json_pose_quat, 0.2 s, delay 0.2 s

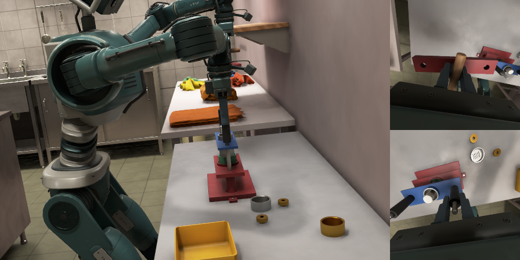R 383 -76 229, 0 -1 -100, -1 -100 1, 22. L 433 295 369, -1 0 -100, -1 -100 0, 22. Base. Camera 320 -1334 496, -2 97 -22, 99 -1 -11
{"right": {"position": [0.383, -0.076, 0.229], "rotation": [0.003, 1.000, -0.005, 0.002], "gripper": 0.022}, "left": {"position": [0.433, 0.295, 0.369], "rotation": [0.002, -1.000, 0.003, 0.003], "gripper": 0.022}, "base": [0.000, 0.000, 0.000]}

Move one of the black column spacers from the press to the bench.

{"right": {"position": [0.383, -0.076, 0.286], "gripper": 0.001}, "left": {"position": [0.433, 0.295, 0.371], "gripper": 0.000}}
